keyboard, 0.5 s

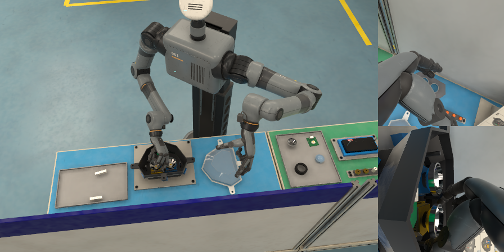R -191 1395 738, -43 72 -54, 71 -10 -70, 44, tips 17 5 124, 27 87 125, 6 44 75, -13 40 67. L 123 1035 559, -72 66 -22, -58 -41 70, 96, tips 17 13 122, 29 -106 123, 6 -107 125, -13 -40 68. Base. Camera 2322, -2 82 57, 100 2 0

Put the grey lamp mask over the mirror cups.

R> a41 r57 w21 k4 e6 l5
